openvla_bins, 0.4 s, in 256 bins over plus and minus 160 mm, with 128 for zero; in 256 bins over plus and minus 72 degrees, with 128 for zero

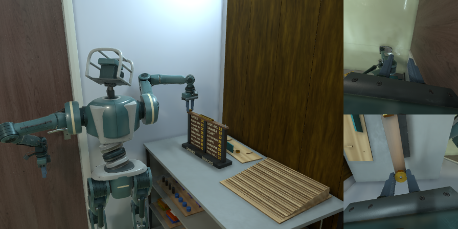R 125 -36 2098, 2 95 32, -81 20 -55, 27. L -761 355 1826, 1 95 32, -32 -31 90, 36. Base. Camera 918, -1 -95 -32

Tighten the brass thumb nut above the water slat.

128 128 129 128 153 137 37 128 128 128 128 128 128 84 128 128 128
